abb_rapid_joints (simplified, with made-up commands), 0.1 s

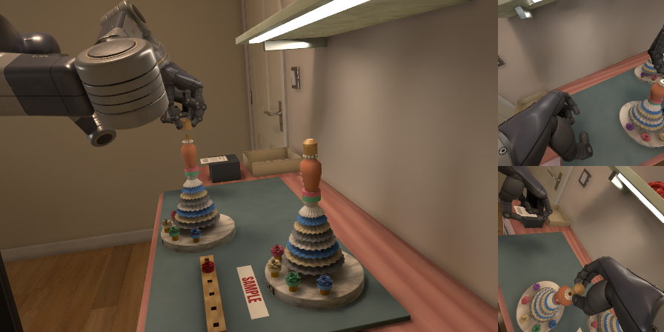R joints 22 89 -68 111 66 -90 54, 422 13 1136, 0 0 -100, 86 50 0, 16, tips 15 32 124, 24 63 126, 6 63 125, -10 43 56, -22 42 51. L joints 75 58 -56 125 70 -93 38, 408 235 1102, 0 -34 -94, -100 0 0, 22, tips 17 -21 107, 17 -72 108, 6 -44 74, -10 -40 66, -21 -39 60. Torso joints 629. Base. Camera 422 -805 1245, 16 95 -27, 98 -19 -7
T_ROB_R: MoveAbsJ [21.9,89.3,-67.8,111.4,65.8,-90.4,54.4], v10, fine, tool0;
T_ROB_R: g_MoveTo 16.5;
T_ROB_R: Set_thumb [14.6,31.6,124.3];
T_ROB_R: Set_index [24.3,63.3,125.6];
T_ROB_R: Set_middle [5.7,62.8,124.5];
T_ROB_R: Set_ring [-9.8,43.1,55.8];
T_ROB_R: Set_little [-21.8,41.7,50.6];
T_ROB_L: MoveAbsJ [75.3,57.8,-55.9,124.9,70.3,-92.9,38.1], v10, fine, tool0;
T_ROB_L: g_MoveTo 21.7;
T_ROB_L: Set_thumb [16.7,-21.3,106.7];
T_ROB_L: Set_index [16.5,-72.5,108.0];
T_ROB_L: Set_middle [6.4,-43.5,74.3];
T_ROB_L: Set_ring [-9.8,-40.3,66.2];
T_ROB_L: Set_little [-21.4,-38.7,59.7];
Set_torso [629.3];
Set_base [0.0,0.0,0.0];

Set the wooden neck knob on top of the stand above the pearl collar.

T_ROB_R: MoveAbsJ [21.8,88.4,-68.8,112.0,64.6,-90.1,55.2], v50, fine, tool0;
T_ROB_R: g_MoveTo 1.6;
T_ROB_R: Set_thumb [16.3,43.7,120.9];
T_ROB_R: Set_index [22.8,55.3,123.4];
T_ROB_R: Set_middle [5.7,58.0,122.6];
T_ROB_R: Set_ring [-9.9,43.4,55.6];
T_ROB_R: Set_little [-21.0,40.8,51.3];
T_ROB_L: g_MoveTo 21.9;
T_ROB_L: Set_thumb [16.3,-21.5,106.7];
T_ROB_L: Set_index [16.5,-72.8,108.1];
T_ROB_L: Set_middle [6.4,-43.5,74.4];
T_ROB_L: Set_ring [-9.9,-40.4,66.2];
T_ROB_L: Set_little [-21.2,-38.7,59.7];
